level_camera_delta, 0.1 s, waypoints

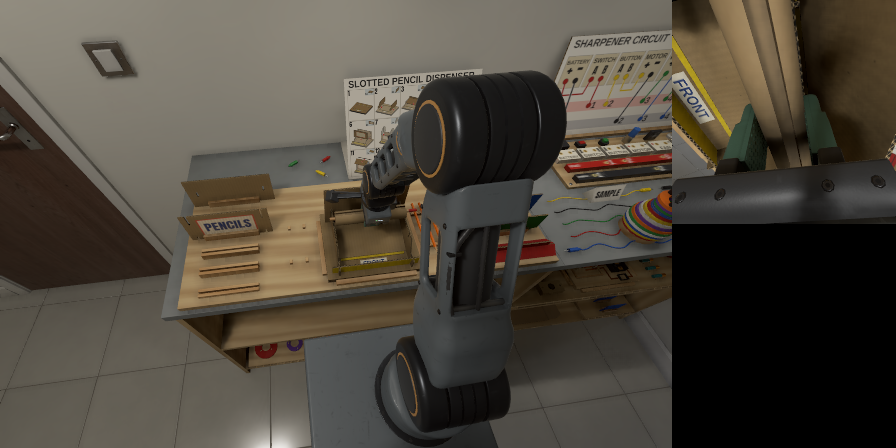R 88 629 470, -3 96 26, -13 -27 96, 34. Base. Head -8 55. Camera 753, 0 82 57, 100 0 0

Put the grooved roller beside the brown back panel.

R500506500500500500466 B500500500 E496499
